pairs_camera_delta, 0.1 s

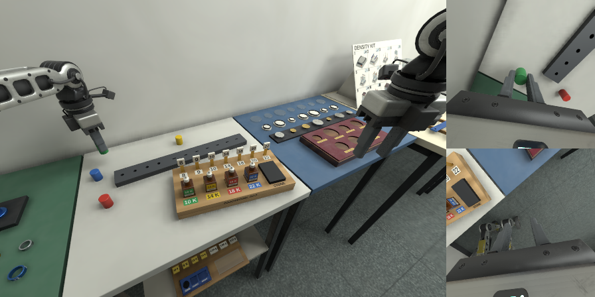R 308 5 373, 0 78 63, 100 -3 3, 40. L -377 -11 555, 0 77 63, 72 44 -54, 24. Base. Camera 1240, 0 -78 -63

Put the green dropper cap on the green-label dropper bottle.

R: position x=+0 y=+0 z=+0 | L: position x=+38 y=+1 z=-24 rotation rx=+0.0 ry=-13.8 rz=-11.2 grip=-4 | base forward=+0 left=+0 turn_left=+0.0
